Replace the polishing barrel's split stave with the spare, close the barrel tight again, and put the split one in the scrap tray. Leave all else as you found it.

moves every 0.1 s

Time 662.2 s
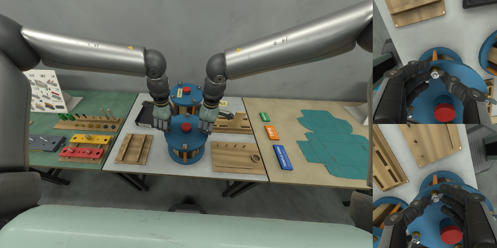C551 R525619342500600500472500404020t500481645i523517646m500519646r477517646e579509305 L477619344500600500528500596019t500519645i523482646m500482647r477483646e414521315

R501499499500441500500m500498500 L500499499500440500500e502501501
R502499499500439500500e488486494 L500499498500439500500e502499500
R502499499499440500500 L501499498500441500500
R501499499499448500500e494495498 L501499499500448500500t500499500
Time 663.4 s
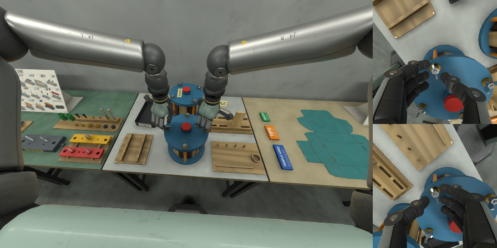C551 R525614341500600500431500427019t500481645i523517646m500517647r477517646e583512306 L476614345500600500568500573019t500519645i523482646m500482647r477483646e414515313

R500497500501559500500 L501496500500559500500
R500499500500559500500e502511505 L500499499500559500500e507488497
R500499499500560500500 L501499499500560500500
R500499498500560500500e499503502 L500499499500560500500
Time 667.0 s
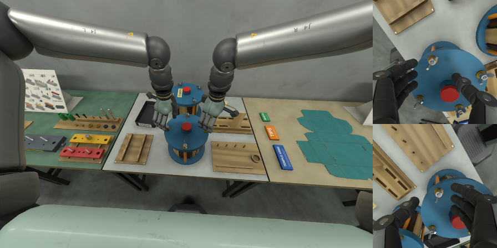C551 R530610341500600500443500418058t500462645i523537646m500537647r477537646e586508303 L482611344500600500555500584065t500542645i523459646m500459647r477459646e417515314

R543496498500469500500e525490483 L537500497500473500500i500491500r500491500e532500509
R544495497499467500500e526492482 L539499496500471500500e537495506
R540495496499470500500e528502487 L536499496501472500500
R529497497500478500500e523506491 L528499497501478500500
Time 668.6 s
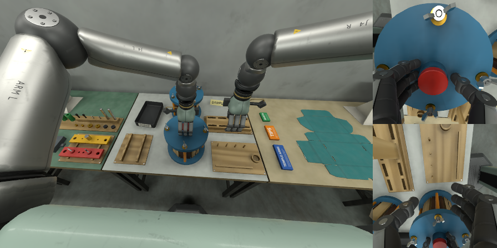C551 R550608340500600500494500400059t500461645i523538646m500538647r477538646e601506293 L500622343500600500507500600056t500538645i523467647m500464647r477467647e435522320

Lt500489500i500505500m500499500r500505500
Lt500495500i500505500r500505500
R499500500 Lt500493498i500503499m500506498r500503499
Lt500479493i500511497m500518496r500511497
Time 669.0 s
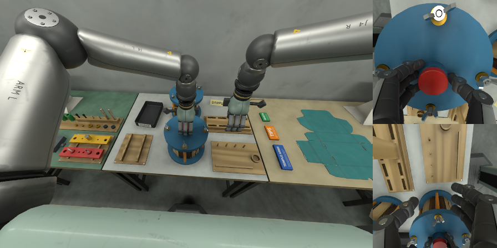C551 R550608340500600500494500400059t500461645i523538646m500538647r477538646e601506293 L500622343500600500506500600048t500531645i523474646m500465647r477474646e435522320

Lt500466485i500518494m500526493r500518494
Lt500462481i500520493m500529492r500520493
Lt500461482i500519494m500530492r500519494
Lt500462482
hold
L499498499t500464483i500517494m500529492r500518494
L499495499
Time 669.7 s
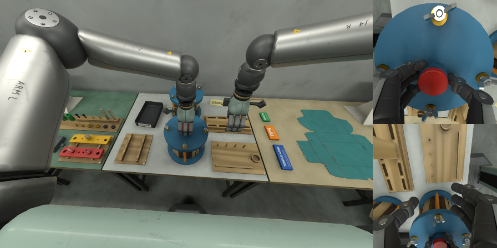C551 R550608340500600500494500400059t500461645i523538646m500538647r477538646e601506293 L500622343500600499506501600045t500529644i523478645m500467646r477477645e435522320

L499492499t500465485i500516495m500528493r500517495
L500487499
L500484499
L500487498t500466485r500517494
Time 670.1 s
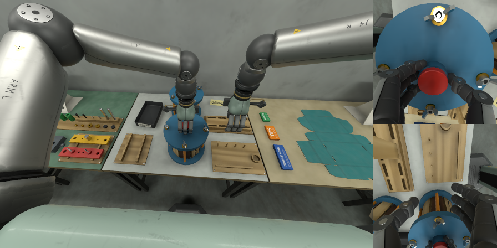C551 R550608340500600500494500400059t500461645i523538646m500538647r477538646e601506293 L500618343500600500506500600045t500529644i523477646m500466647r477477646e435521319

L499489498t500467486i500516495m500527493r500516495
Lt500468487i500515495
hold
R500499500t500502500i500498500m500498500r500498500 L500495499t500469487m500526493r500515495
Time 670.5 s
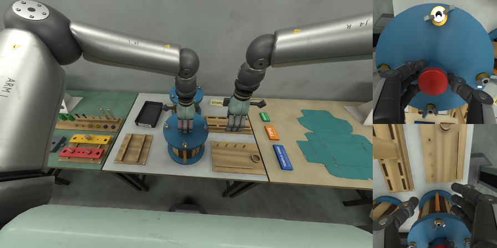C551 R550608340500600500494500400059t500461645i523537646m500538647r477538646e601506293 L500617343500600500506500600045t500529644i523477646m500466647r477477646e434520319

R504500505t500505500i500495500m500495500r500495500e502508504 L500487499t500469488
R510501511e505514506 L499478499i500514495
R515502517t500505500i500495500m500495500r500495500 L498473499e498485494
R518502522t500505500i500495500m500495500r500495500 L494472498e496480491
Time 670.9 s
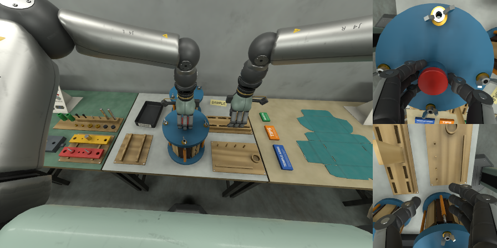C551 R556609347500600500494500400050t500465645i523533647m500533647r477533647e602510294 L500610343500600500506500600045t500530644i523477646m500466647r477477646e433516317

R518502523t500505500i500495500m500495500r500495500 L480480497e486480488
R518502524t500505499i500498500m500497500r500498500 L465488497e473487489
R518502524t500518495i500491498m500491498r500491498 L454493497e463494490
R517501525t500501500i500499500m500499500r500499500e496512510 L450496497e460498489
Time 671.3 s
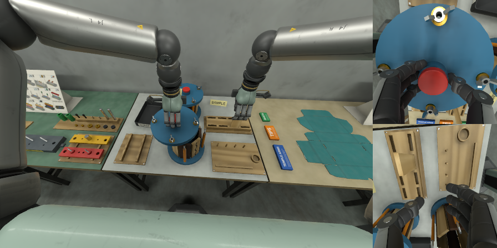C551 R564610358500600500494500400034t500475643i523527646m500526646r477527646e601511297 L485606342500600500506500600045t500530644i523477646m500466647r477477646e423510313

R518502524500500500500t500510498i500494499m500494499r500494499e497517511 L450497496499500500500e460500487
R520503524t500494502i500502501m500503501r500502501 L450496496499500500500e461501485
R520502523 L451496496e462501483
R519502522501500500500 L452496496e466502482
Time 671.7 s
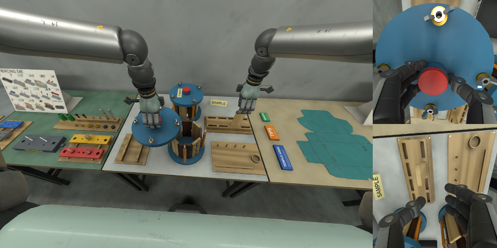C551 R572612367500600499494499400035t500474644i523526646m500527647r477526646e599516300 L466606341500600499507501600045t500530644i523477646m500466647r477477646e405511306

R519502523 L451496496e467503481
R517502522i500501500r500501500 L452496496499500500500e469504480
R513501516 L452496497e471505479
R509501509 L452497496e472506479
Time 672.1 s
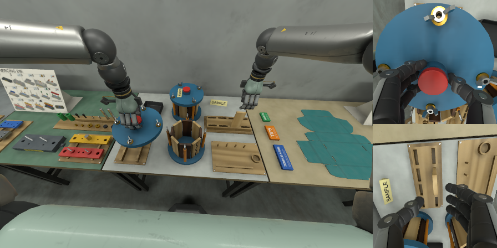C551 R580613377500600500494500400040t500471645i523528647m500528647r477528647e594519304 L443606341501600498506502600045t500530644i523477646m500466647r477477646e390513296

R504499503 L453499496e475508481
L455503496e478510483
L469517496
L483530498
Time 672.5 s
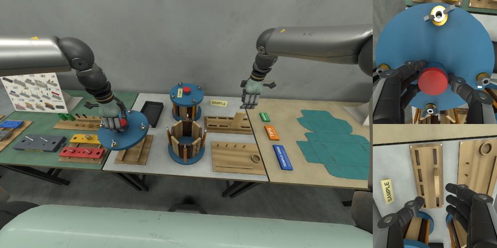C551 R580613378500600500494500400040t500471645i523528647m500528647r477528647e594520306 L427611340501600498507502600045t500530644i523477646m500466647r477477646e379518289

R502500499 L492539499499500501500
L497540499
L499540498t500470489m500525493e500526512
L499539497e497533510
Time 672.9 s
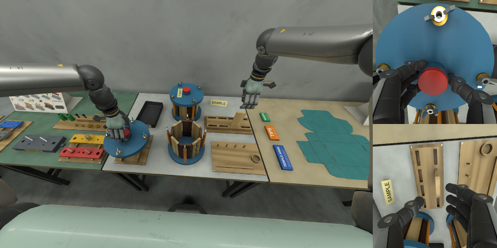C551 R580613378500600500494500400040t500471645i523528647m500528647r477528647e593520305 L424632340500600497507503600045t500530644i523478646m500466647r477477646e377528292

L498538497e497533508
L498535498e500529508
L499528499
L500520499
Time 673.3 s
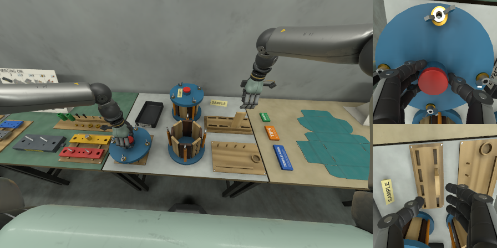C551 R581613378500600500494500400040t500471645i523528647m500528647r477528647e594520305 L423648340500600497507503600045t500530644i523478646m500467647r477477646e377541295

L500514498
L501510498
L501508498
L501507499
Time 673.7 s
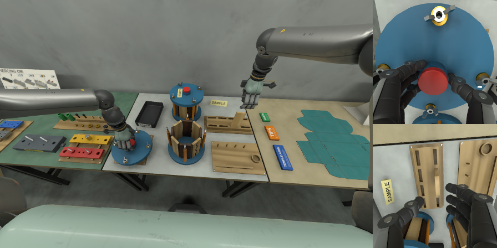C551 R580613378500600500494500400040t500471645i523528647m500528647r477528647e593520305 L423654340500600497507503600045t500530644i523478646m500467647r477477646e377544296

R501499498
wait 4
R501499498
hold
hold
R501500498 L501502498t500485496i500507499m500513498r500507498
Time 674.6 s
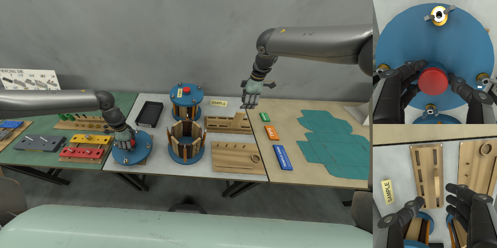C551 R581613378500600500494500400040t500471645i523528647m500528647r477528647e593520306 L423655340500600498507502600045t500530644i523478646m500466647r477477646e377545297

Lt500499500i500501500m500501500r500501500
L501501498t500501500i500499500m500499500r500499500
L500500499
Lt500501500i500499500m500499500r500499500
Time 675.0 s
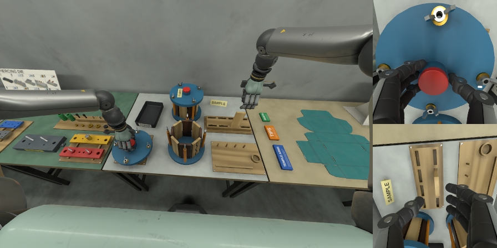C551 R581613378500600500494500400040t500471645i523528647m500528647r477528647e593520306 L423655340500600498507502600049t500532644i523476646m500465647r477476646e377545297

L500498499i500499500m500499500r500499500
L501488498t500505500i500495500m500495500r500495500
L502476499500499500500t500509500i500486500m500493499r500487500
L506463499501497500500t500509500i500488500m500495499
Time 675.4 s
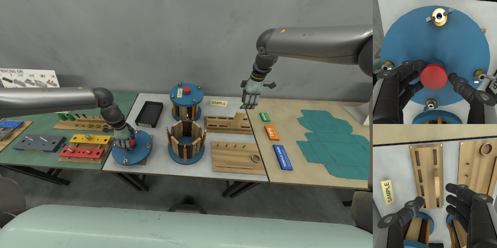C551 R581613378500600500494500400040t500471645i523528647m500528647r477528647e593520305 L423651340500600497506503600054t500534644i523473646m500462647r477473646e377543295

L511453497501494500500t500504500m500499499r500492500
L517447497500492500500i500497500m500502500
L522443497500490501500m500503500e510470503
L527445497501488501500m500503500e516462505
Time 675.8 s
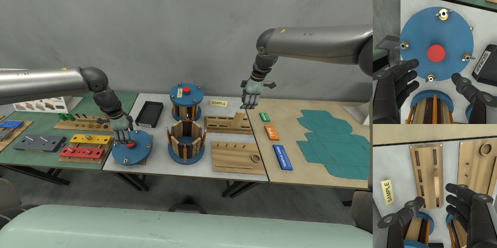C551 R581613378500600500494500400040t500471645i523528647m500528647r477528647e594520306 L430628339500600499495501600062t500540644i523463646m500460646r477463646e377533294

R501499499 L533448496501487500500m500503500e521459506
L544462494500487500500m500502500e528468514
L554479492500487500500e538472522
L561492492500487500500e545478527
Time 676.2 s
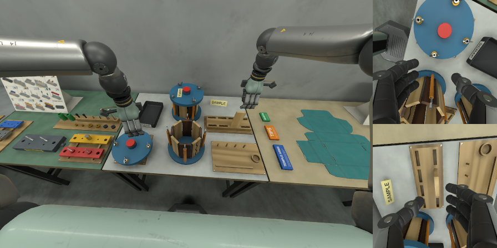C551 R581613378500600500494500400040t500471645i523528647m500528647r477528647e593520306 L444612338500600500478500597059t500540644i523463646m500463646r477463646e388518299

L562499492500487500500e546489529
L561502492500487499500e547497528
L560501492500487499500
L560501491500487499500
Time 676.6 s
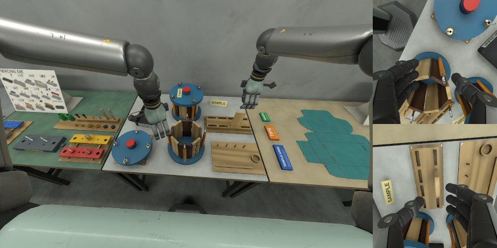C551 R581613378500600500494500400040t500471645i523528647m500528647r477528647e593520305 L474612334500600500457500590059t500540644i523463646m500463646r477463646e408514310

L562502491500487499500
L562502491500487500500
L560501492500488500500e556503512
L549501493500490499500e546504507
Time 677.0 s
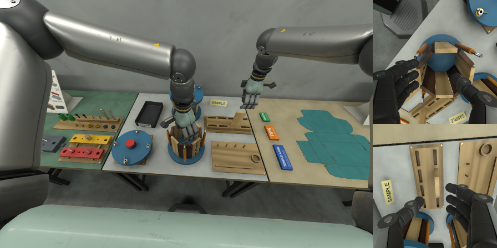C551 R580613378500600500494500400040t500471645i523528647m500528647r477528647e593520305 L500613330499600500441500581059t500540644i523463646m500463646r477463646e432516317

L537500494500492499500e534504504
L523500495500495499500
L512500498501497499500
L504500499
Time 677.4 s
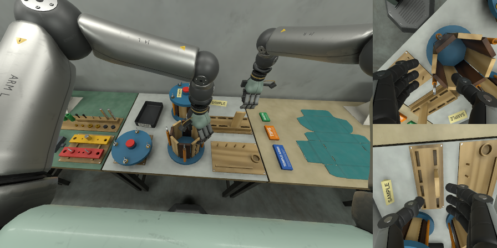C551 R580613378500600500494500400040t500471645i523528647m500528647r477528647e593520306 L511613329500600500434500575059t500540644i523463646m500463646r477463646e442517318

hold
hold
hold
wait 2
L498499499
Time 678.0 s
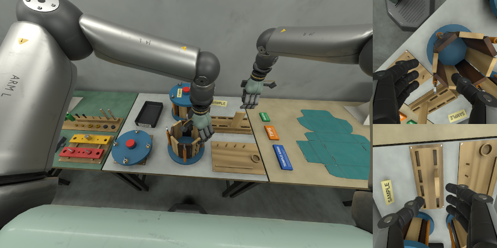C551 R580613378500600500494500400040t500471645i523528647m500528647r477528647e593520305 L512614329500600500434500575059t500540644i523463646m500463646r477463646e443517319

hold
L498499499
hold
hold
R499512497t500502500i500498500m500498500r500498500e502515505 L499512499t500498500i500502500m500502500r500502500
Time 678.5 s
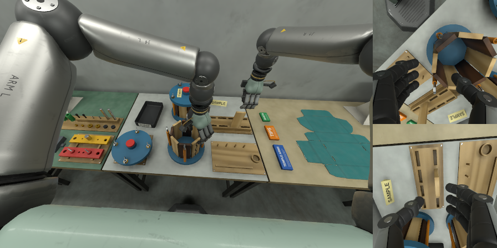C551 R580613378500600500494500400040t500471645i523528647m500528647r477528647e593520305 L512614329500600500434500575059t500540644i523463646m500463646r477463646e442517318

R499525496t500505500i500495500m500494500r500495500 L499526498t500495500i500505500m500505500r500505500
R500536495 L499536498
R500538496t500505500i500495500m500494500r500495500 L499538499t500495500i500505500m500505500r500505500
R499533496t500505500i500495500m500494500r500495500e503526506 L499533498t500495500i500505500m500505500r500505500
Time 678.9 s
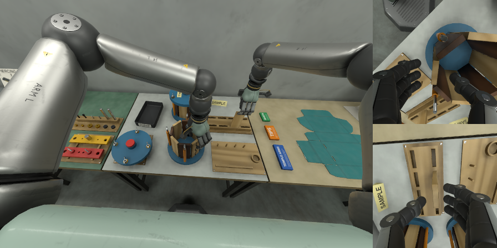C551 R581627377500600500494500400030t500475645i523523647m500523647r477523647e596529307 L512627329500600500434500575051t500536644i523467646m500467647r477468646e444525321

R498523497t500505500i500495500m500494500r500495500e502523505 L498524498500501500500i500505500m500505500r500505500
R499511498t500505500i500495500m500494500r500495500 L499512499t500496500i500505500m500505500r500505500
Rt500505500i500495500m500494500r500495500 Lt500496500i500505500m500505500r500505500
Rt500505500i500495500m500494500r500495500 Lt500496500i500504500m500505500r500505500
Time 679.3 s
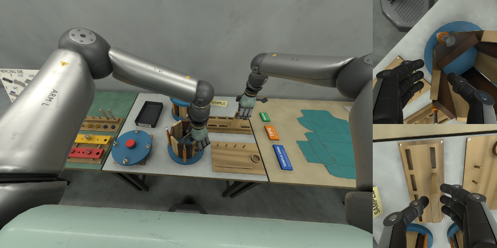C551 R581634376500600500494500400018t500481645i523518647m500516647r477518647e597535308 L512634328500600500435500576041t500531645i523473646m500473647r477473646e446530323

Rt500505500i500495500m500494500r500495500 Lt500496500i500504500m500505500r500505500
Rt500505500i500495500r500495500 Lt500496500i500504500m500505500r500505500
Rt500505500i500495500r500495500 Lt500496500i500504500m500505500r500505500
Rt500503499i500499500m500497499r500499500 Lt500496500i500504500m500505500r500505500
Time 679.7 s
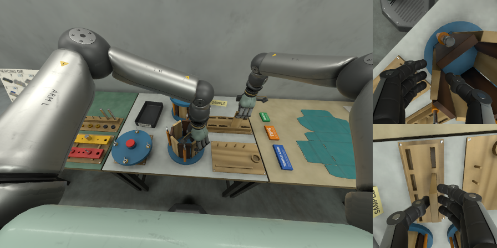C551 R581634377500600500494500400010t500485645i523513647m500512647r477512647e597535308 L512634329500600500435500576031t500527645i523477646m500478647r477479646e446530323

Rt500507496i500497498m500494497r500497498 Lt500496500i500504500m500505500r500505500
Rt500513494i500495497m500491496r500495497 Lt500496500i500504500m500505500r500505500
Rt500513494i500494497r500494497 Lt500496500i500504500m500505500r500505500
R499493498t500513494i500494498m500491497r500494498 Lt500496500i500504500m500505500r500505500
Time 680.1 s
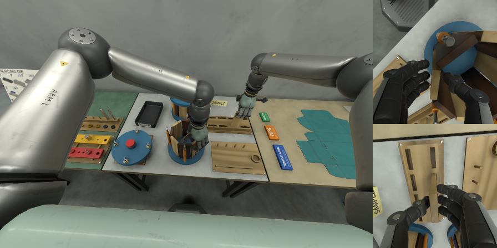C551 R581634377500600500494500400007t500486644i523512646m500511647r477511646e597535308 L512634329500600500435500576021t500523644i523482646m500484647r477484647e446530323

R499488498 Lt500496500i500504500m500505500r500505500
R499484499 Lt500496500i500504500m500505500r500504500
R499482499 Lt500496500i500504500
R498479499 Lt500496500i500504500
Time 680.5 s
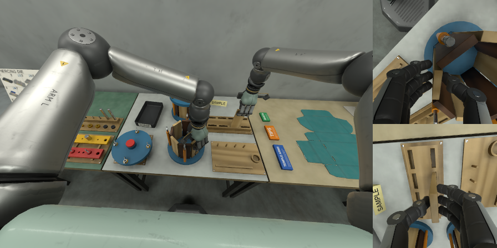C551 R581628377500600500494500400007t500486644i523512646m500511647r477511646e597532307 L512634329500600500435500576012t500519644i523486646m500489647r477489647e446530323

R498477498 L499498499t500496500i500504500
R496476495500499500500 L499491499t500499500
R493474493500498500500 L499481498t500496499i500501499m500504499r500503499
R490475490500497500500e495483497 L499470498t500491496i500503498m500507497r500506498
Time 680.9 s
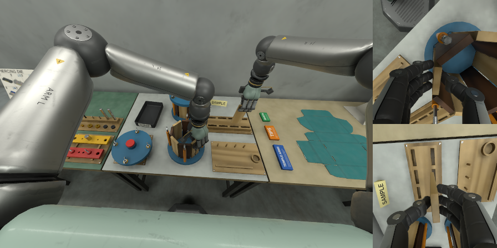C551 R579618375500600500495500400007t500487644i523512646m500511647r477511646e598526305 L512631328500600500435500576010t500517645i523489646m500490647r477489647e445528322

R487474489500496500500e495481496 L499462499t500486494i500506497m500509496r500508497e496476492
R483476486500495500500 L499456499m500508497e495474491
R479477483500495500500 L499451499i500506498m500508497e495470488
R478479481499494500500 L499451499e498463483
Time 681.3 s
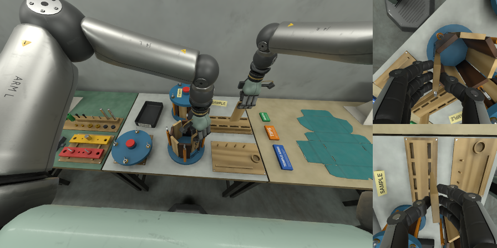C551 R572608370500600501502501400007t500487644i523512646m500511647r477511646e598518302 L512613328500600500434500576007t500516644i523490646m500491646r477491646e442516318

R478478481499494500500t500512495m500490496 L499450499e499463481
R477478482500494500500 L499450499e499468481
R478479482500494500500e492480493 L498453500e499467478
R478479482500494500500e491479493 L493455505500506500500e497468477
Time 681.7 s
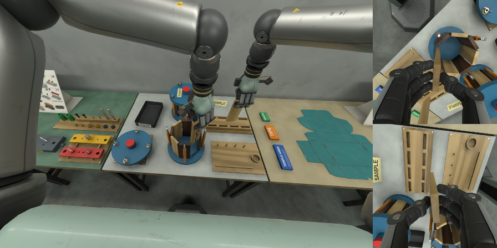C551 R563599363500600500511500401007t500487644i523512646m500511647r477511646e598511298 L512592329500600500435500576007t500516644i523490646m500491646r477491646e441500309

R478478482500494500500e492483494 L485459512500514500500e493475480
R478479482500494500500 L472476524500526500500e487485487
R477479483500493500500 L460490536500538500500e483491491
R477480483499493500500e490484494 L455498541500543500500e483498497
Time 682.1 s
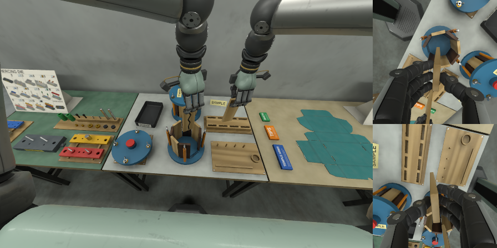C551 R554590356500600501521501402007t500487644i523512646m500511647r477511646e595504295 L501580339500600500467500594007t500516644i523490646m500491646r477491646e435492303

R478481483499494500500e487481492 L455500540500543500500
R479482482500494500500e487480491 L455500539500544500500
R478483480500493500500e488484492 L455499539501545500500
R477486480500492500500 L456499540501546500500
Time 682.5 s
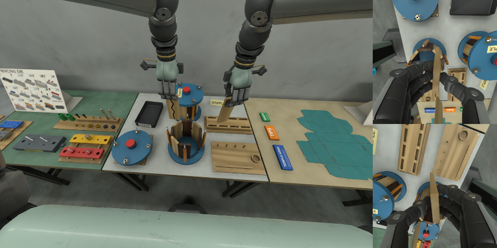C551 R546584349500600500529500404007t500487644i523512646m500511647r477511646e592496290 L485581354500600499522501598007t500516644i523490646m500491646r477491646e431491300

R476489481500491500500 L455501541502546500500
R476493483500491500500 L457508539505542501500e493509508
R476496482499491500500 L459516535509537501500e477519513
R476498481499490500500 L463527529513530501500e462526513
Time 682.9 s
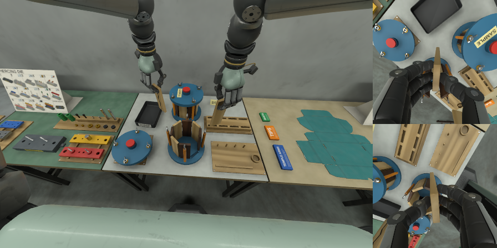C551 R534580341500600500543500410007t500487644i523512646m500511647r477511646e588493289 L464584374501600505580496560007t500516644i523490646m500491646r477491646e426495303

R474498481500489500500 L467534524517524501500e452532510
R475498481500490500500 L471538520519520502500e449537507
R476499481500490501500 L472540519521518503500e449542504
R478501483500491501500 L474541520521517504500e452546502
